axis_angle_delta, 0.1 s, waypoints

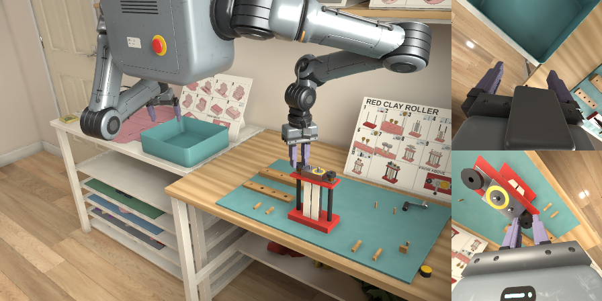R 251 -221 200, -1 1 -100, -81 59 1, 26. L 255 382 226, 23 12 -97, 49 -87 1, 94. Base. Camera -712 -811 783, 66 61 -43, 65 -76 -7

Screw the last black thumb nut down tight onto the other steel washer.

right position: 0.0 0.0 0.1; rotation: -0.03 0.02 -1.00 4.7; gripper: 0.0
left position: 0.0 0.0 0.0
base: -0.1 0.0 0.0
